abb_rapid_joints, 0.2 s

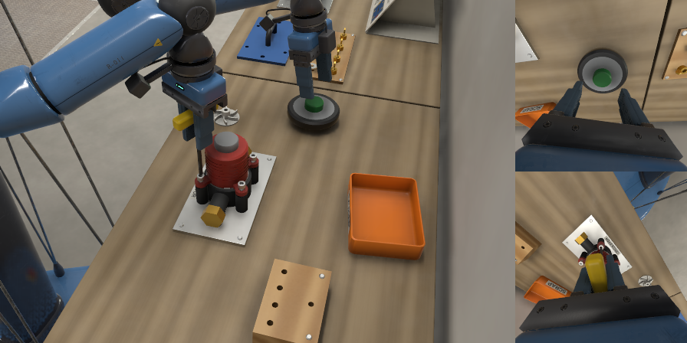R joints -47 14 97 0 -112 -20, 375 101 161, 0 0 -100, -92 39 0, 22. L joints 30 10 90 8 -91 -41, 489 412 94, 21 -5 -98, 21 98 0, 66. Torso joints 831. Base. Camera 692 -474 711, -25 67 -70, 93 36 2
T_ROB_R: MoveAbsJ [-47.0,14.2,97.3,0.0,-111.8,-20.3], vmax, fine, tool0;
T_ROB_R: g_MoveTo 21.5;
T_ROB_L: MoveAbsJ [29.7,9.8,90.1,8.4,-90.8,-41.3], vmax, fine, tool0;
T_ROB_L: g_MoveTo 66.0;
Set_torso [831.2];
Set_base [0.0,0.0,0.0];

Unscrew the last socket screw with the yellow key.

T_ROB_R: MoveAbsJ [-46.9,14.2,97.2,0.1,-111.7,6.1], vmax, fine, tool0;
T_ROB_R: g_MoveTo 0.0;
